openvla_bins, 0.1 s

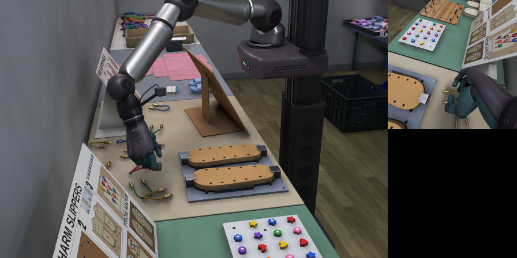R -95 95 1166, 40 64 66, 5 70 -71, 12, tips 17 28 106, 18 66 107, 6 43 74, -10 40 66, -22 39 60. Base. Camera 689, -4 -91 -42

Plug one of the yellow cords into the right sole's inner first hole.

125 136 132 120 121 128 32 128 128 128 128 128 128 128 128 128 128 128 128 128 128 128 128 128 128
